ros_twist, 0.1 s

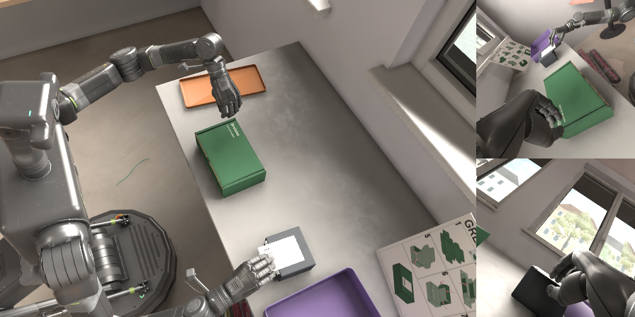R 521 -372 835, 85 17 -50, 49 10 87, 11, tips 15 33 125, 21 59 126, 4 59 126, -13 60 122, -28 61 110. L 603 120 895, 0 0 -100, -9 100 0, 9, tips 15 -35 124, 21 -58 125, 4 -59 125, -12 -59 121, -28 -62 109. Base. Camera 350 -543 1817, 21 45 -87, 91 -41 1

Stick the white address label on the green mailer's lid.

right_twist: {linear: {x: 0.000, y: 0.000, z: 0.000}, angular: {x: 0.00, y: 0.00, z: 0.00}}
right_gripper: {position: 0.001}
right_thumb: {thumb_x: 0.000, thumb_y: 0.009, thumb_z: -0.001}
right_index: {index_x: 0.000, index_y: -0.011, index_z: 0.000}
right_middle: {middle_x: 0.000, middle_y: 0.000, middle_z: 0.000}
right_ring: {ring_x: 0.000, ring_y: 0.000, ring_z: 0.000}
right_little: {little_x: 0.000, little_y: -0.017, little_z: 0.000}
left_twist: {linear: {x: 0.000, y: 0.000, z: 0.000}, angular: {x: 0.00, y: 0.00, z: 0.00}}
left_gripper: {position: 0.009}
left_thumb: {thumb_x: 0.000, thumb_y: 0.000, thumb_z: 0.000}
left_index: {index_x: 0.000, index_y: 0.000, index_z: 0.000}
left_middle: {middle_x: 0.000, middle_y: 0.000, middle_z: 0.000}
left_ring: {ring_x: 0.000, ring_y: 0.000, ring_z: 0.000}
left_little: {little_x: 0.000, little_y: 0.000, little_z: 0.000}
cmd_vel: {linear: {x: 0.000, y: 0.000}, angular: {z: 0.00}}
